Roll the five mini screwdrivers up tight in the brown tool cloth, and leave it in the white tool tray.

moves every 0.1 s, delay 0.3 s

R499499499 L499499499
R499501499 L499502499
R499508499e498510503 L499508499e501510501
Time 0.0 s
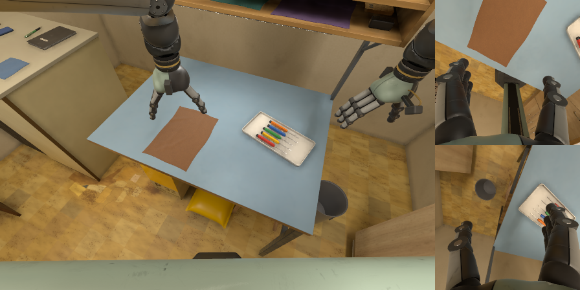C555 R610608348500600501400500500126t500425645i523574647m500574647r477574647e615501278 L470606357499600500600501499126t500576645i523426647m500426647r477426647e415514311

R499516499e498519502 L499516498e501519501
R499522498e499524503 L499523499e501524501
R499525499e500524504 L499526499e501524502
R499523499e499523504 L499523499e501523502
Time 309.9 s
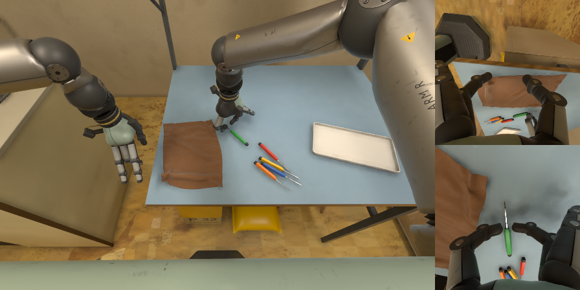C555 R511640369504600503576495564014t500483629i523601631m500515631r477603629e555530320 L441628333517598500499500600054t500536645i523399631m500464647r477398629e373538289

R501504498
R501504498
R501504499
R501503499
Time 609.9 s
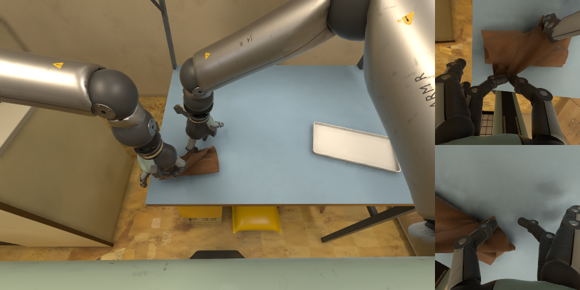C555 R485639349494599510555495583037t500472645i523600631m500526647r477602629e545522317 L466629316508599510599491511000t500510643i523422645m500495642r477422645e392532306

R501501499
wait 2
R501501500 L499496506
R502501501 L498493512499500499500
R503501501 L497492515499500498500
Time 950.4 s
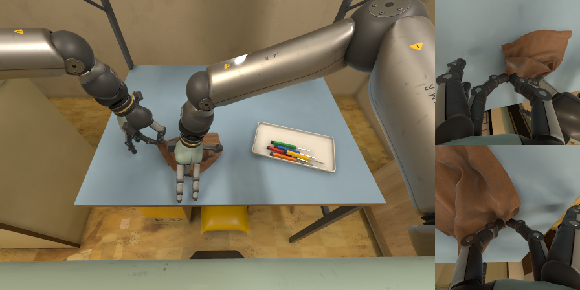C555 R472639324473596492520498402002t500484645i523600631m500504647r477602629e559536322 L451626342528596500596472499000t500511645i523422645m500495647r477423645e380528295

Rt500527486i500494505m500465473r500494505
Ri500493505r500494505
Ri500494505r500494505
Ri500494504r500493505
Ri500494504r500493504
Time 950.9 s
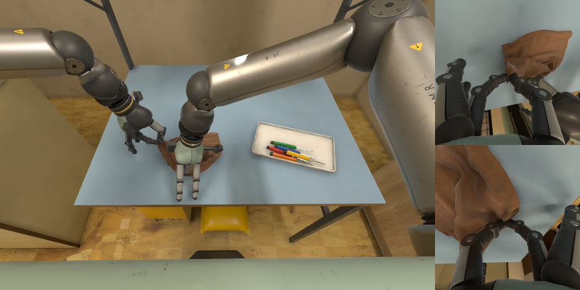C555 R473639324473596492520498402000t500486644i523596635m500502646r477597634e559536322 L452626342528596500596472499000t500511645i523422645m500495647r477423645e380528295

R501499499500500500500r500493504
R502498498i500495503r500493504
R502498497499500500500r500493504
R502496498r500493504
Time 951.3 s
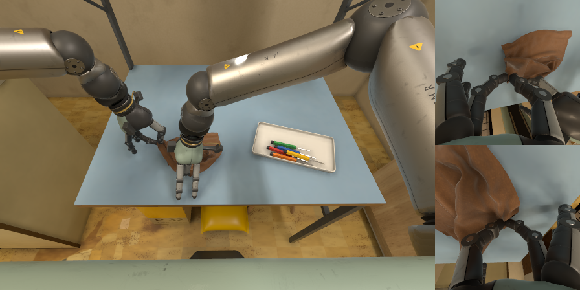C555 R473639324473596492520498402000t500486644i523589640m500502646r477589639e559536322 L452626342528596500596472499000t500511645i523422645m500495647r477423645e380528295

R502494499i500497501r500493503
R503492499500501499500
R504491499500502499500i500497501
R505490500500502500500i500496502
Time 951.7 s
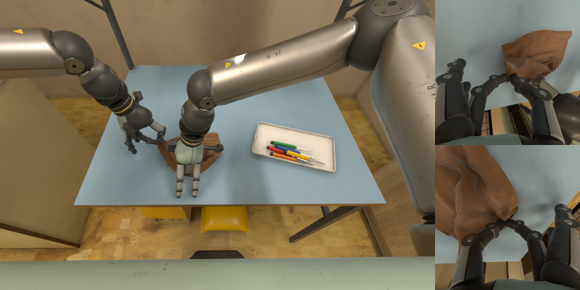C555 R473638323473596491520497402000t500486644i523585642m500502646r477581643e560536322 L452626342528596500596472499000t500511645i523422645m500495647r477423645e380528295

R506490500499503500500i500495502
R506490500499503500500
R506491500500503500500
R504493500500502500500
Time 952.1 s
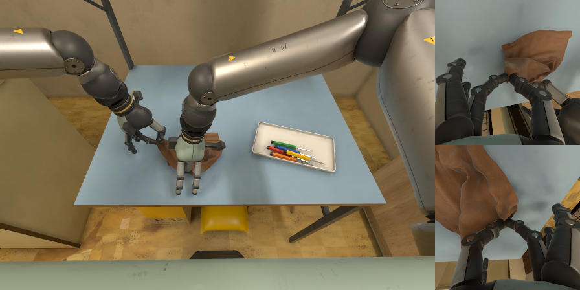C555 R475634324474596492517496402000t500486644i523581644m500502646r477577645e561534321 L452626342528596500596472499000t500511645i523422645m500495647r477423645e380528295

hold
R501499499
hold
hold
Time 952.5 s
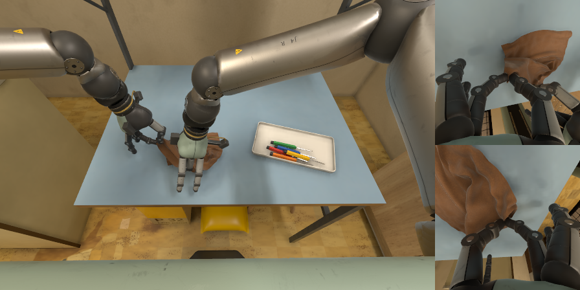C555 R476631324474596492513496401000t500486644i523577645m500502646r477577645e564532321 L451626342528596500596472499000t500511645i523422645m500495647r477423645e380528295

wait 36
R501499499501499500500
R505496500504494498500 L503497498
R509493502507488495500 L504495497500500502500
R510492502509485494500 L505494496
R510492501509485494500 L505494496500500502500
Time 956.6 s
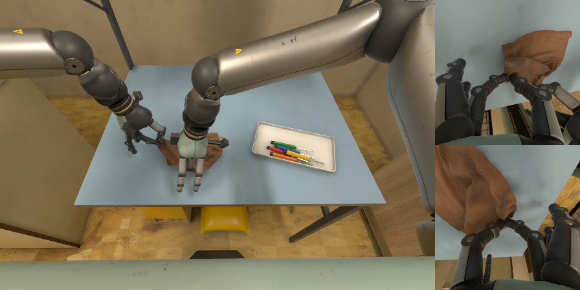C555 R476631324474596493515497401000t500486644i523577645m500502646r477577645e564532321 L452626342528596500596472499000t500511645i523422645m500495647r477423645e380528295

R510492502509485494500 L505495497500500502500
R510492503509485494500 L505494497500500502500
R510493502509485495500e490482493 L505494497500500502500
R510492502510485495500 L505494497500500502500
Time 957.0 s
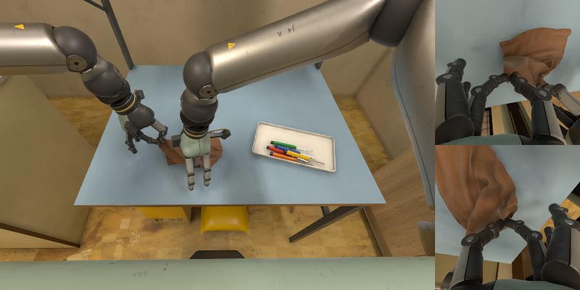C555 R481628325484599501536507407000t500486644i523577645m500502646r477577645e560525319 L453624341525597500597475499000t500511645i523422645m500495647r477423645e382526296

R511492501510486494500 L505495497500500502500
R510492502509485494500 L505495496500500502500
R510493503505483496500 L505495496500500502500
R511493504501483498500 L506494496500500503500
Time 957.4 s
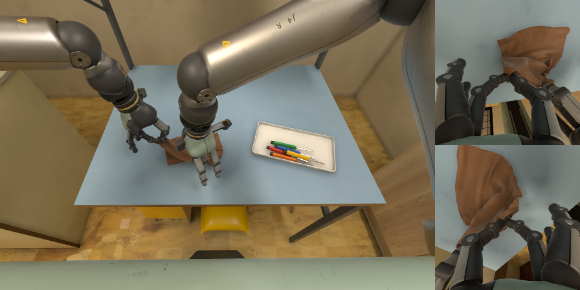C555 R485625327490599512557515419000t500486644i523577645m500502646r477577645e557517316 L455622340522597500597478499000t500511645i523422645m500495647r477423645e384524297

R512493504500483499500 L507494495
R511493504499482499500 L507494495500500502500
R510493503499482499500 L506494495500500503500
R510492504499482498500 L506494495500500503500
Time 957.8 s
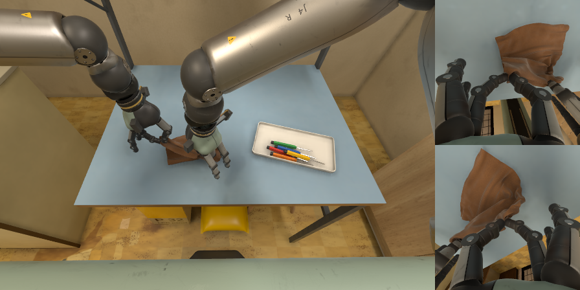C555 R489622329492598516576516437000t500486644i523577645m500502646r477577645e558512314 L457620339519598500598481499000t500511645i523422645m500495647r477423645e386522298

R510492504499481498500 L507495495500500502500
R510493504500481499500 L506495495500500502500
R510493504500482499500e509493495 L506495495500500503500
R511493504499482499500e507492495 L507495496500500503500
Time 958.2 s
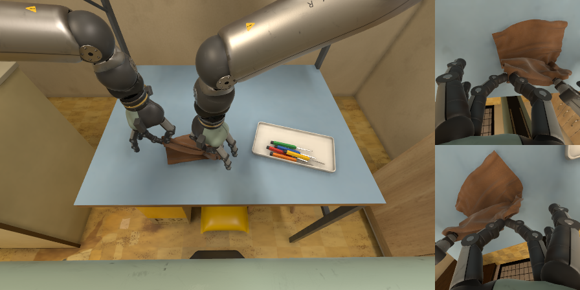C555 R493619331491599512591514460000t500486644i523577645m500502646r477577645e563509312 L459618337516599500599484499000t500511645i523422645m500495647r477423645e389520299

R511493504499482499500 L506494496500500502500
R510493504499484499500 L505495496501500502500
R507496502500490499500 L503497496
hold
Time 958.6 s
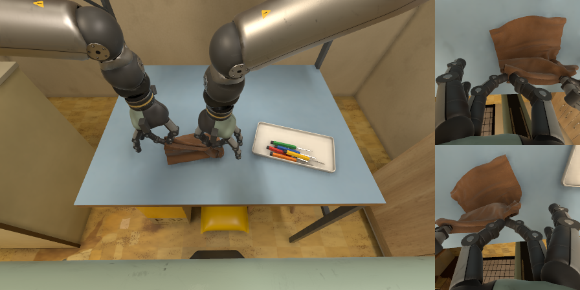C555 R497616333489599509598512487000t500486644i523577645m500502646r477577645e567506310 L462616335512599500599488499000t500511645i523422645m500495647r477423645e392518301

hold
hold
hold
hold
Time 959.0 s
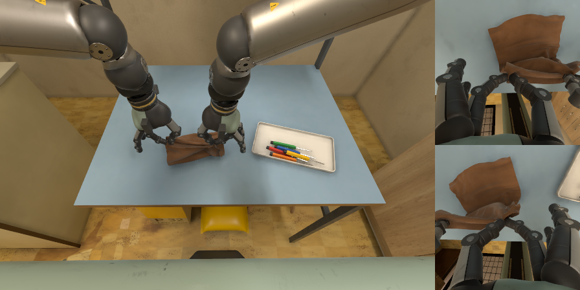C555 R499615334489599507599511500000t500486644i523577645m500502646r477577645e569505309 L463615334511599500599489499000t500511645i523422645m500495647r477423645e393517301

hold
R501502491 L499502492
R501505484500500499500 L499505484499499501500
R501507481 L499506481
R501508481 L499507481
R501510481500501499500 L499510480499500501500
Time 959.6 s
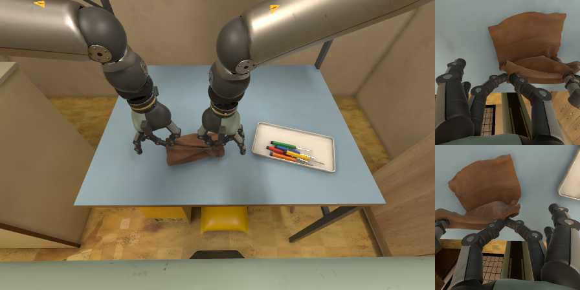C555 R499616332489599507599511500000t500486644i523577645m500502646r477577645e569505309 L463616332511599500599489499000t500511645i523422645m500495647r477423645e393517301

R501513480 L499512479498500501500
R501514480 L499513480497500501500e501503502
R502514480500501498500 L499514480497500501500e502504503
R502513481 L500513481497500501500
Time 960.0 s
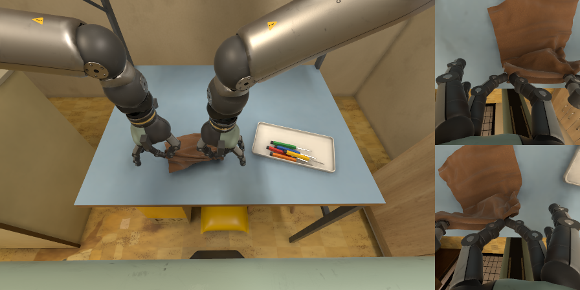C555 R498620324490599507599510500000t500486644i523577645m500502646r477577645e568506310 L463620324510600499600490500000t500511645i523422645m500495647r477423645e392519301

R501513483 L500513482497500501500
R501513485500500499500 L499513484498500501500
R502511487 L499511487498500501500
R502510488 L500511488498500501500
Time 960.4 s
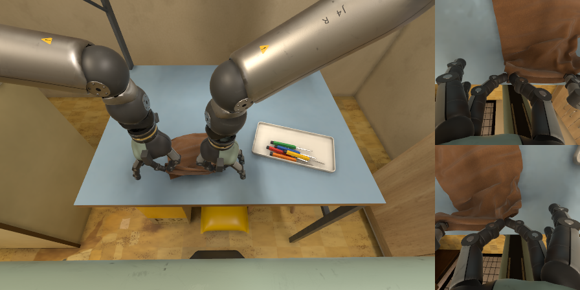C555 R498626317491599507600509499000t500486644i523577645m500502646r477577645e565508312 L463625317509599495600491500000t500511645i523422645m500495647r477423645e392521302

R502510488500501499500e491504502 L500511488497500501500
R502511488 L500510488497500501500
R502510489500500499500 L500509489498500501500
R502506492500500499500 L500506492
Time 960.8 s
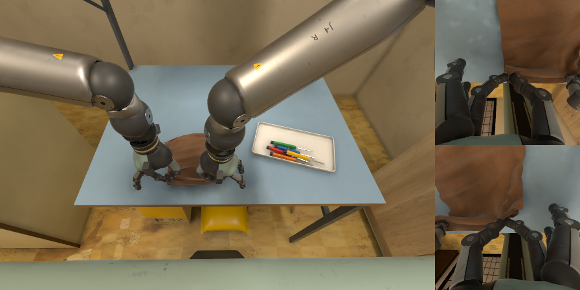C555 R498630312492599507600508500000t500486644i523577645m500502646r477577645e562511314 L463631311508599492600492500000t500511645i523422645m500495647r477423645e393524304

L499502496
L499500498
hold
hold
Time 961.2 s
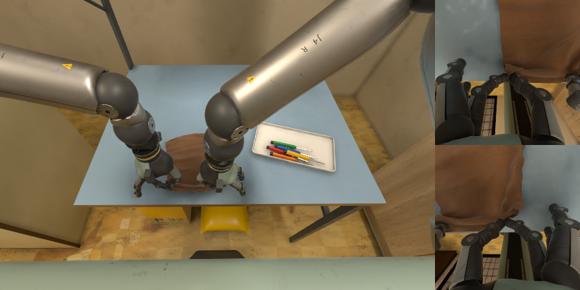C555 R498634309493600507600507500000t500486644i523577645m500502646r477577645e559513314 L463634308507599489600493500000t500511645i523422645m500495647r477423645e394526306

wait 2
R501503499 L500503500500500501500
R501506499500501499500 L500506501500501502500
R501508500500501498500 L500508501
R501507500 L500507500500500502500
R501504499 L500504500
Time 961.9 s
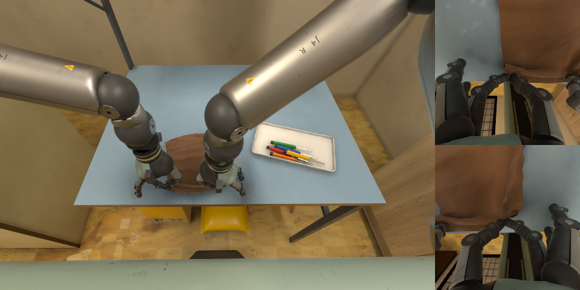C555 R498635309493600507600507500000t500486644i523577645m500502646r477577645e558513315 L463635308507599489600493500000t500511645i523422645m500495647r477423645e394526306

hold
hold
hold
Rt500525487i500501500m500466474r500501500 Lt500475486i500499499m500536474r500499500
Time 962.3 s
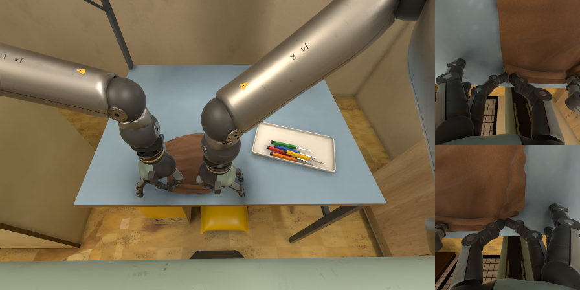C555 R498637309495600507600505499000t500486644i523577645m500502646r477577645e556515315 L463637309505599489600495500000t500511645i523422645m500495647r477423645e397528308

Rt500516492i500509496m500480485r500509496 Lt500485492i500492496m500523485r500491496
Rt500501498i500514492m500503497r500518490 Lt500500498i500481489m500500496r500482490
Rt500493500i500519488m500517500r500518489 Lt500510500i500481488m500487499r500482489
Rt500491501i500516489m500519501r500515489 Lt500511501i500484488m500484500r500484489
Ri500511492m500517502r500511491 Lt500512501i500491492m500484501r500489491
R500500499t500495501i500507494m500507501 Lt500506501i500492493m500493501
